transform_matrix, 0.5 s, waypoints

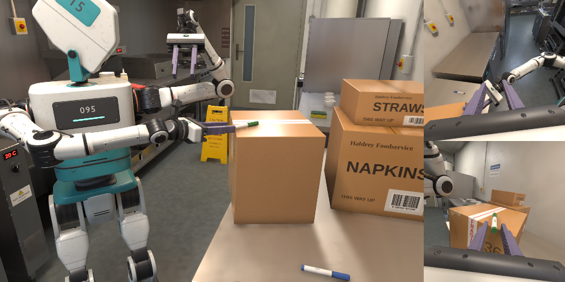R 352 427 365, -6 99 -12, 100 6 -1, 37. L 292 293 549, 69 -37 -62, -47 -88 0, 46. Camera 1211 -69 695, -83 42 -36, 45 89 0
right matrix: 0.000 0.998 -0.058 0.352 0.116 0.058 0.992 0.427 0.993 -0.006 -0.116 0.365; gripper: 0.037
left matrix: 0.553 -0.469 0.689 0.292 -0.290 -0.883 -0.369 0.293 0.781 0.004 -0.624 0.549; gripper: 0.046

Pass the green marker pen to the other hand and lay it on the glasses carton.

right matrix: -0.002 0.998 -0.059 0.353 0.113 0.059 0.992 0.416 0.994 -0.004 -0.113 0.366; gripper: 0.046
left matrix: 0.553 -0.469 0.689 0.292 -0.290 -0.883 -0.368 0.293 0.781 0.004 -0.624 0.549
